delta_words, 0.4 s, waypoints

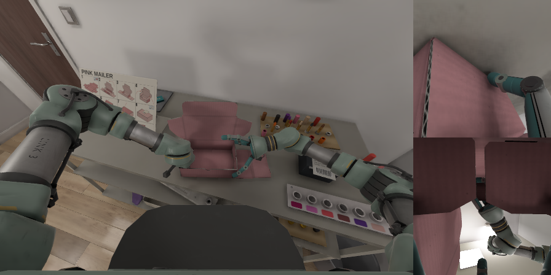R 88 524 382, -95 31 -1, -14 -48 -87, 142, tips 0 -99 136, 83 49 138, -79 46 140. L -97 604 398, -2 89 46, -99 -10 14, 3, tips 0 17 144, 3 -3 139, -7 -2 142. Base. Head 0 49. Camera 616, 0 75 66, 100 0 0

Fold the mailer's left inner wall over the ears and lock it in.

R left 2 down 1 away 1 ccw 1t499515508i484487509m514492506 L left 1 down 6 away 1 tipnear 14 ccw 8 tipleft 1 open 19t500473484i478514480m528515475 B500500500
